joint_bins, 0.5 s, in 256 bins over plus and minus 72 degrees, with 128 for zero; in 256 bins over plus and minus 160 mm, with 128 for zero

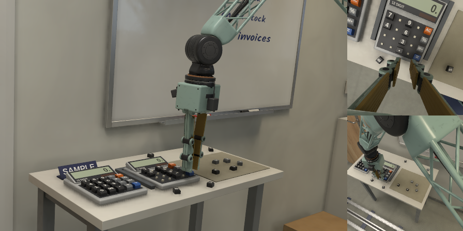R joints 20 52 89 0 38 57, 850 -306 871, 2 -1 -100, -97 -23 -2, 28. Torso joints 152. Base. Camera 1763 560 1248, -68 -71 -19, -73 68 8

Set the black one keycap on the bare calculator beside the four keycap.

125 125 142 129 116 119 40 128 128 128 128
